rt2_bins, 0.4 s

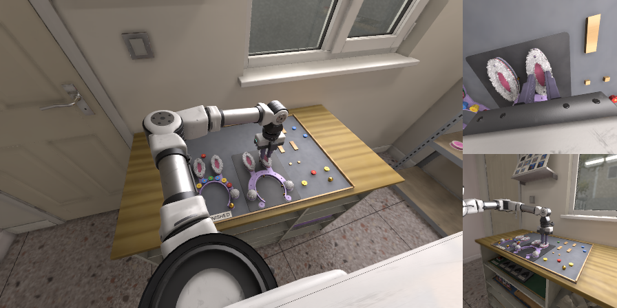R 664 -292 42, 0 0 -100, -1 -100 0, 20. Base. Camera 245 -20 598, 63 -17 -75, -26 -96 0

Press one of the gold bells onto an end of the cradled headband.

0 128 128 133 128 128 128 208 128 128 128
